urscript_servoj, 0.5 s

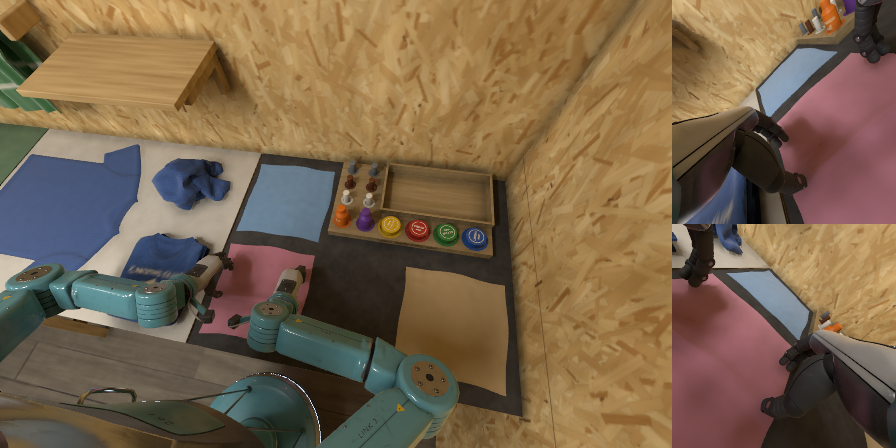R joints 60 45 -82 131 17 -87 84, 428 -145 28, 4 0 -100, 100 0 4, 57, tips 15 11 124, 21 83 125, 4 83 125. L joints 59 25 -83 122 14 -99 85, 428 50 28, 5 0 -100, -100 -1 -5, 56, tips 15 -12 125, 21 -82 125, 5 -83 125. Torso joints 270. Base. Camera 248 -334 781, 46 14 -88, 19 -98 -6
servoj([1.0482, 0.7895, -1.4377, 2.2887, 0.2977, -1.5246, 1.4623]) # right
rq_move(104) # right
set_thumb([0.015, 0.011, 0.124]) # right
set_index([0.021, 0.083, 0.125]) # right
set_middle([0.004, 0.083, 0.125]) # right
servoj([1.0373, 0.4343, -1.4433, 2.1288, 0.2381, -1.7225, 1.4901]) # left
rq_move(106) # left
set_thumb([0.015, -0.012, 0.125]) # left
set_index([0.021, -0.082, 0.125]) # left
set_middle([0.005, -0.083, 0.125]) # left
set_torso([0.270])
set_base([0.000, 0.000, 0.0000])

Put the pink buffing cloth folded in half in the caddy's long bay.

servoj([1.0425, 0.7815, -1.4327, 2.2220, 0.2911, -1.4581, 1.4386]) # right
rq_move(100) # right
set_thumb([0.015, 0.010, 0.124]) # right
servoj([1.0319, 0.4312, -1.4387, 2.0728, 0.2321, -1.6772, 1.4795]) # left
rq_move(101) # left
set_thumb([0.015, -0.010, 0.125]) # left
set_index([0.021, -0.083, 0.126]) # left
